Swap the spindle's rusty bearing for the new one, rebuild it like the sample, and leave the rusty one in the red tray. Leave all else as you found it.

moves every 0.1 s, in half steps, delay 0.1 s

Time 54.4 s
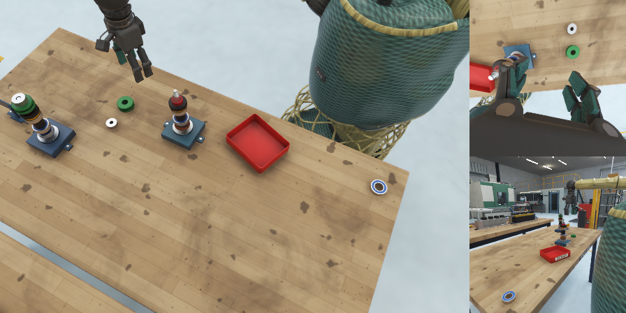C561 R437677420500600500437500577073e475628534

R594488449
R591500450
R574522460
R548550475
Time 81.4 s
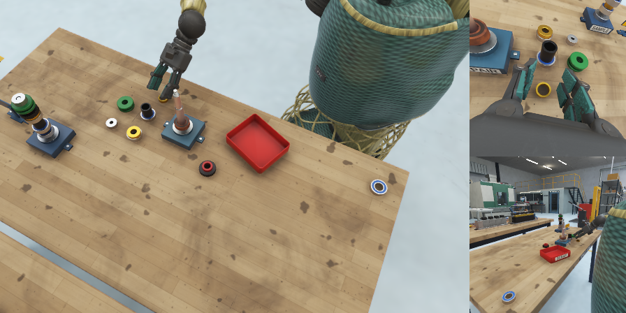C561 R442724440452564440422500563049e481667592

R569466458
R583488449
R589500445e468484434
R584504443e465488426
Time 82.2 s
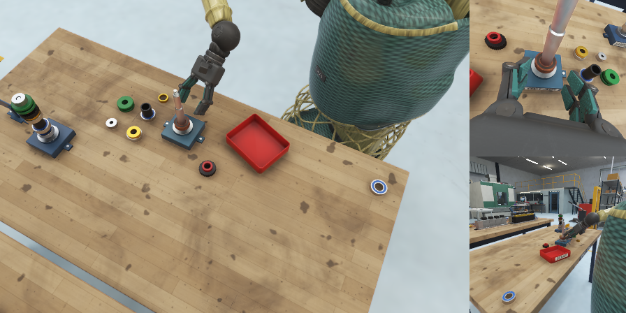C561 R468719417452564441423500563068e471656568

R465504450
R471500466499500502500
R480500476
R490500489
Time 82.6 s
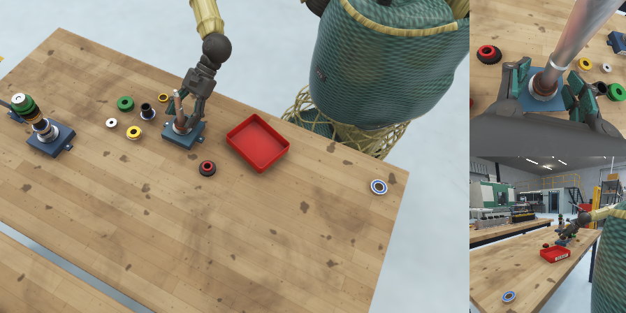C561 R462720407452564441423500563068e467655556

hold
R500498500
R501498498500500500460
R501500498500500500460
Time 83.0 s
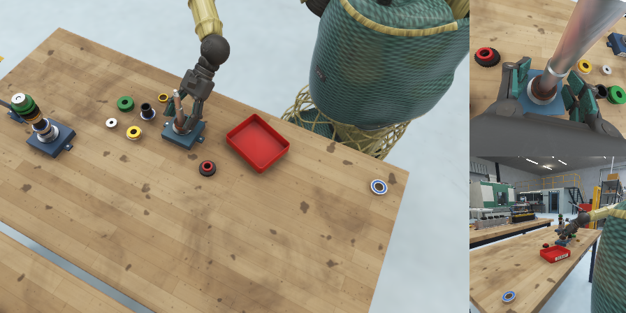C561 R461720406451564441423500563068e467655555

R500500500500500500460
R500500500500500500460
R500500500500500500490
R500500500500500500490
R500500500500500500490
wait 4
R500488500
R500474500
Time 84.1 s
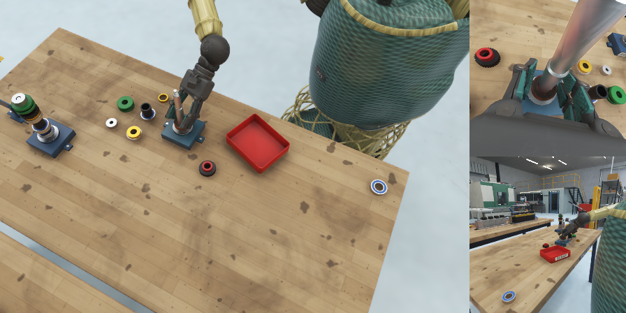C561 R461720406451564441423500563048e467655555

R500456500
R502434501
R502414501
R501402503499500502490e522456514
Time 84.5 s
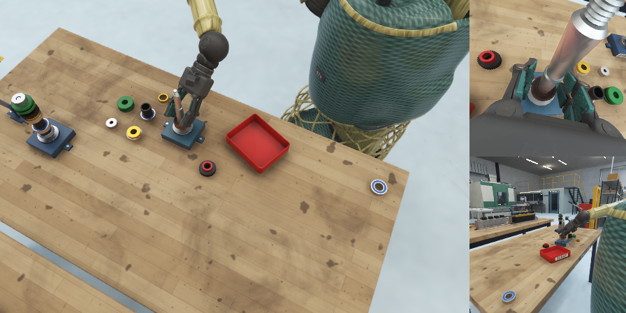C561 R461715406452565441422501563044e468651555

R500416500500500500461
R499448497
R500500500
hold
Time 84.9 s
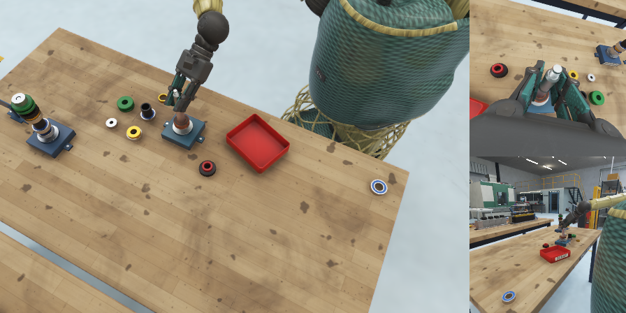C561 R461700406453565441422501563023e472644558

hold
R500500500500500500500
hold
R500500500500500500540
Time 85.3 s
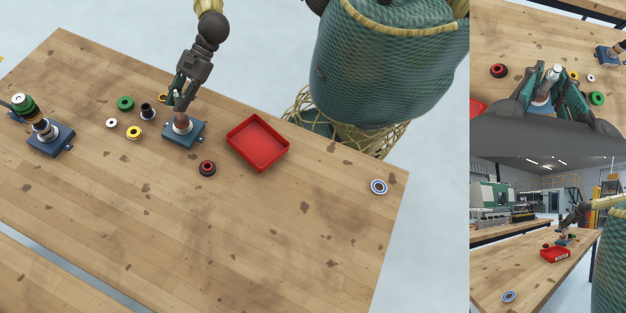C561 R461700406452564440422500563023e472644558

R500500500500500500540
R501500498500500500540
hold
hold
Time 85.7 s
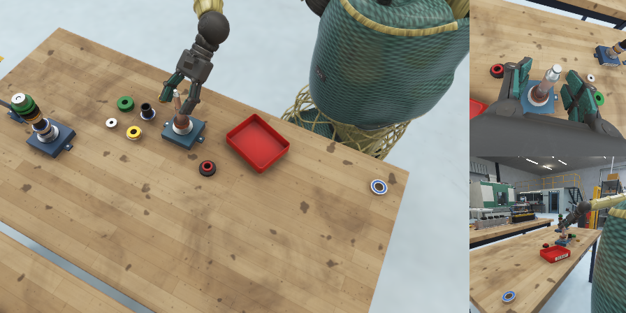C561 R461700406452564440422500563064e472644558

R502508501
R502518501
R500538500
R500556500
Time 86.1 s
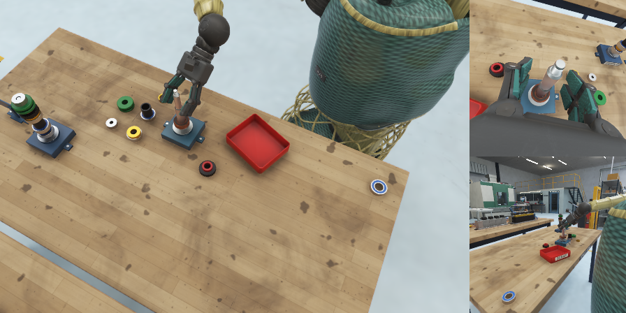C561 R461703406452564440422500563064e471645557

R500560500
R500556500
R503544499
R503530499
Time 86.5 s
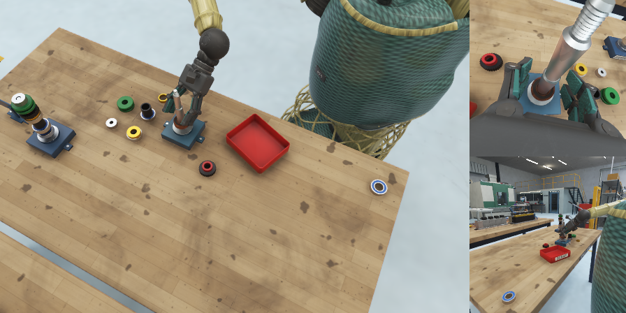C561 R461716406452564441422500563064e468651556

R500514500
R500504500
hold
R501500498500500500460
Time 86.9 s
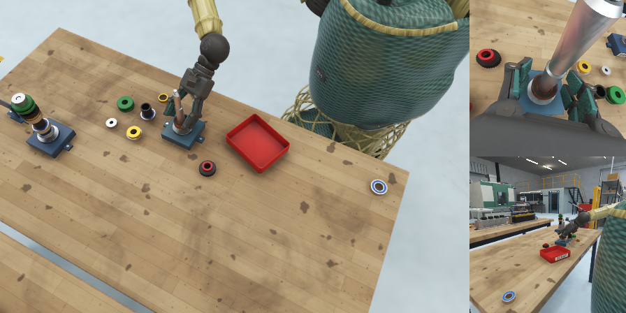C561 R461719406452564440422500563064e467653555

R501500498500500500460
R500500500500500500460
R502500501500500500490
R500496500500500500490
